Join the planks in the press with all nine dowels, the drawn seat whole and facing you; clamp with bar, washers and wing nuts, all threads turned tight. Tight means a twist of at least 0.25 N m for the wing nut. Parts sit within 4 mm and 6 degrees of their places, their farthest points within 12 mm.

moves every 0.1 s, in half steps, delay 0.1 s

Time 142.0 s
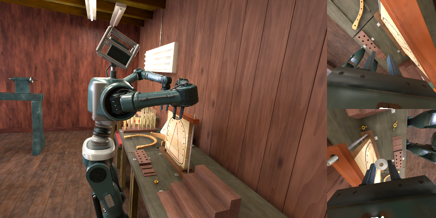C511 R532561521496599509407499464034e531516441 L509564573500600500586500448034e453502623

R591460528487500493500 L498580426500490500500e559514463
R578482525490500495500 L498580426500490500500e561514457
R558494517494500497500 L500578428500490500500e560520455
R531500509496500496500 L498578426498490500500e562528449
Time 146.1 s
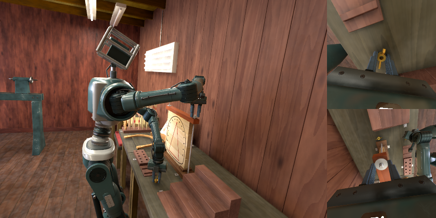C511 R557559516500600499407499464034e531515447 L506656495500600500599500484022e485570560

R498508500500500500509 L500420568500492500500
L499422578500492502500
R500504500 L499426580500492502500
R500500500 L499426580500490502500
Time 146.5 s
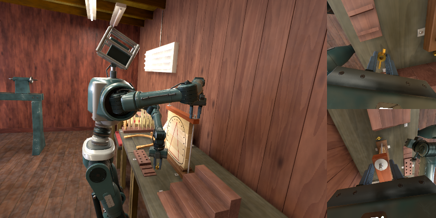C511 R557560516500600499407500464044e532515447 L506640508501600500599499489022e488560577

R500484500 L499428582500490500500
R502464496500502500524 L499426582500492500500
R518458476502506500500 L499426582502492502500
R538468451502510500500 L499426580502492502500
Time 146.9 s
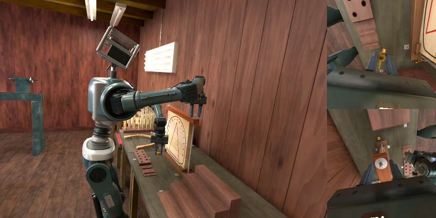C511 R557558516500600499407499464043e531514447 L506626523501600499600499495022e485550595

R556492431502516502500 L501426580500490500500
R560518427502518502500 L499426582500490500500
R549554440500514500500 L499426582502490502500
R533580459500510500500 L501426580502492502500
